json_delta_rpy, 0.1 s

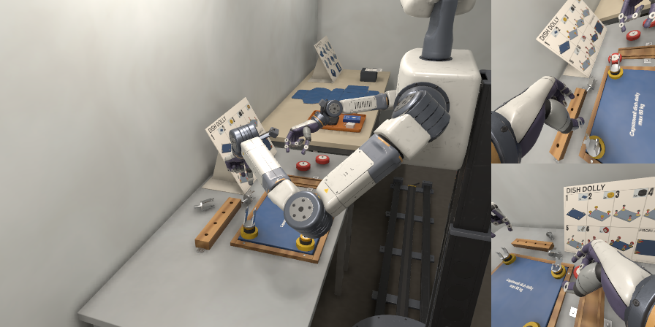R 488 -229 165, 0 70 -72, 100 0 0, 29, tips 15 16 125, 15 77 125, 6 44 74, -10 40 66, -22 39 60. L 569 82 192, -10 -11 -99, -70 71 -1, 29, tips 15 -16 124, 15 -78 126, 6 -43 74, -10 -40 66, -21 -39 59. Base. Camera 88 1218 847, 35 -83 -44, -93 -37 -4

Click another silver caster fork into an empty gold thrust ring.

{"left": {"position": {"x": 5.2, "y": -14.6, "z": -4.5}, "rotation": {"roll": 1.6, "pitch": -3.0, "yaw": -6.8}}}
